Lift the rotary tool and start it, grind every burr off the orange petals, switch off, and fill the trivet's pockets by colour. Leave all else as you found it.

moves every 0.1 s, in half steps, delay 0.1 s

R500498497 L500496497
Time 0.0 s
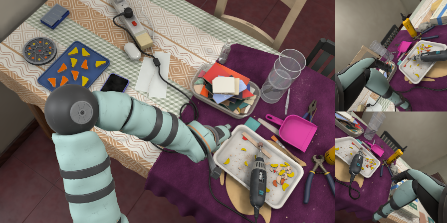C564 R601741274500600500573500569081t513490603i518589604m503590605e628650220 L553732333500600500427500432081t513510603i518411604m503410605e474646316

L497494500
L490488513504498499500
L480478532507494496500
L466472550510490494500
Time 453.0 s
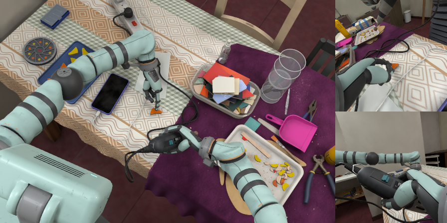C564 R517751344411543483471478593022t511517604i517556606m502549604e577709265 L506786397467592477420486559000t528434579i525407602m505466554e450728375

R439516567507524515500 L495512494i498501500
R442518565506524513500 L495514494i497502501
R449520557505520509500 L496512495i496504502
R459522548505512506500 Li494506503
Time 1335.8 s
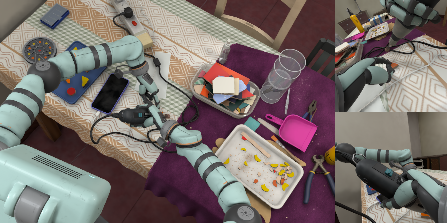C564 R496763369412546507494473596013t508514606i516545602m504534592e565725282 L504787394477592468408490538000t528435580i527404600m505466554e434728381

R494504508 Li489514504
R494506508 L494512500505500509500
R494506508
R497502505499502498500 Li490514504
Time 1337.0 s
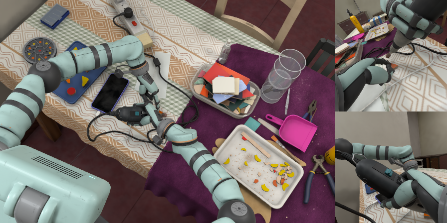C564 R494766372412547508494474596013t508514606i516545602m504534592e562728285 L505786394477592468408491539000t528435580i524406601m505466554e434728381

Li491519504
R501496502
Li491519504
Li491519504
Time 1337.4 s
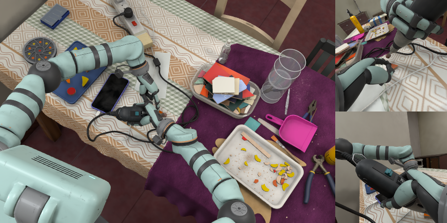C564 R494766372412547508494474596013t508514606i516545602m504534592e562728285 L505786394477592468408491539000t528435580i524406602m505466554e434728381

Li491519504
hold
hold
R498502504 L491516502i492520504
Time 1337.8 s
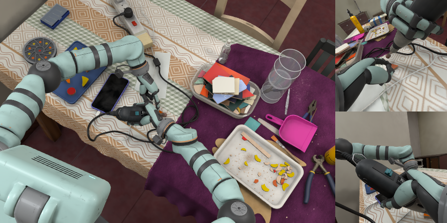C564 R494766372412547508494474596013t508514606i516545602m504534592e562727285 L505786394477592468408491539000t528435580i524407602m505466554e434728381

R496506508499504498500
R495510512497506497500
R492510512497504497500
R494506508 Li492520504
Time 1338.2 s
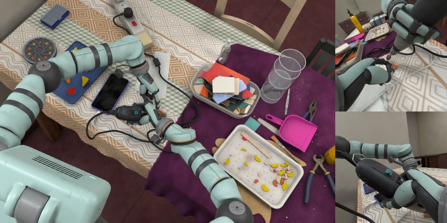C564 R493769374413548509496475597013t508514606i516545602m504534592e560729286 L505786394478592468408491539000t528435580i524407602m505466554e434728381

R497500505
R498498504500502500500
R497498503
Li492520504
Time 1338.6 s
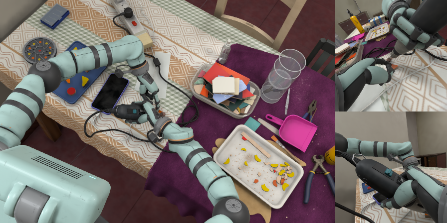C564 R492770375413548510497475597013t508514606i516545602m504534592e559730287 L505786394478592468408491539000t528435580i524407602m505466554e434728381

R498496501
hold
hold
hold
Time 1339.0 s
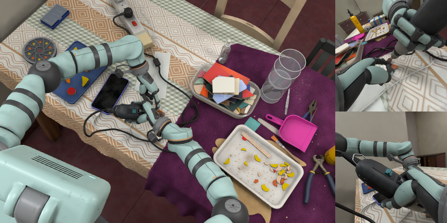C564 R492770375413548510498475597013t508514606i516545602m504534592e559730287 L505786394478592468408491538000t528435580i524407602m505466554e434728381

Li493520504
R502496499499498498500
hold
R502496499500498500500
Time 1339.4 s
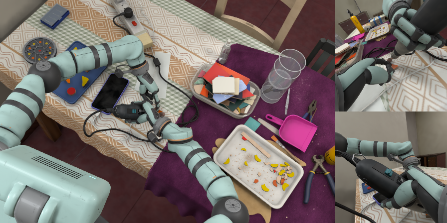C564 R492770375413548509497475597013t508514606i516545602m504534592e559729287 L505786394478592468408491538000t528435580i524408602m505466554e434728381

R500496500 Li493520504
hold
hold
hold
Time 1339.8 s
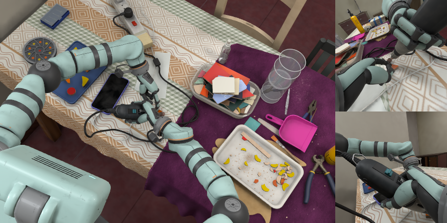C564 R492769375412547509496475597013t508514606i516545602m504534592e559729287 L505786394478592468408491538000t528435580i523410603m505466554e434728381

hold
hold
Li494515503
hold
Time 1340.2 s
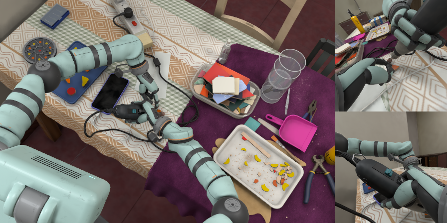C564 R492769375412548509496475597013t508514606i516545602m504534592e559729287 L505786394478592468408491538000t528435580i523412603m505466554e434728381

Li494513502
hold
Li494512502
Li494511503
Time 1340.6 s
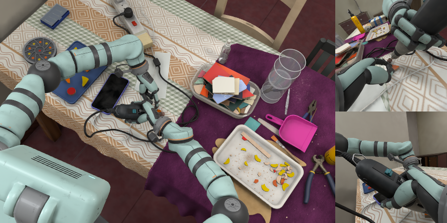C564 R492770375412548509496475597013t508514606i516545602m504534592e559730287 L505786394478592468408491538000t528435580i523412603m505466554e434728381

Li494510503
Li495509502
hold
hold
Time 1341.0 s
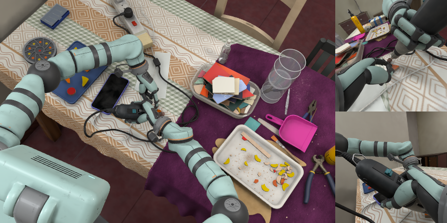C564 R492770375412548509496475597013t508514606i516545602m504534592e559729287 L504786394478592468408491538000t528435580i523411603m505466554e434728381

Li494509502
hold
hold
Li494508502
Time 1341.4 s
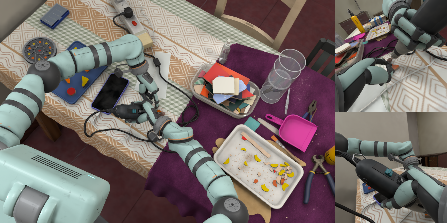C564 R492770375412548509496475597013t508514606i516545602m504534592e559729287 L504786394478592468408491538000t528435580i524411603m505466554e434728381

hold
R503496500 Li494507502
hold
Li494507502
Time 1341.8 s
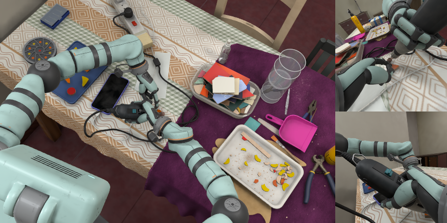C564 R492769375412548509496475597013t508514606i516545602m504534592e559729287 L504786394478592468408491538000t528435580i524410603m505466554e434728381

Li494506502
hold
Li494506502
Li494505502
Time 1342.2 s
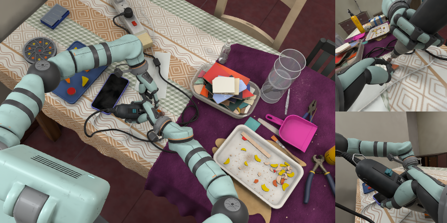C564 R492769375413548509496475597013t508514606i516545602m504534592e559729287 L504786394478592468408491538000t528435580i524410603m505466554e434728381

Li494505502
R503498500
Li494505502
Li494505501
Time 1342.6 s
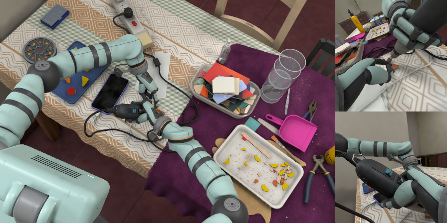C564 R492770375413548509496475597013t508514606i516545602m504534592e558729287 L504786394478592468408491538000t528435580i524409603m505466554e434728381

R502496499 Li494504501
Li494505502
Li494508503
hold
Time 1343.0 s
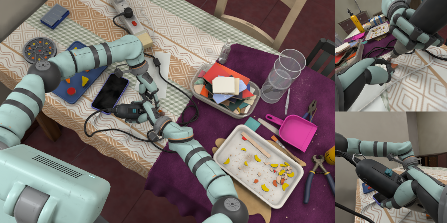C564 R492770375412548509496475597013t509514606i516545602m504534592e558729287 L504787394477592468408491538000t528435580i525405601m505466554e434728381

Li493508503
hold
Li493509503
hold
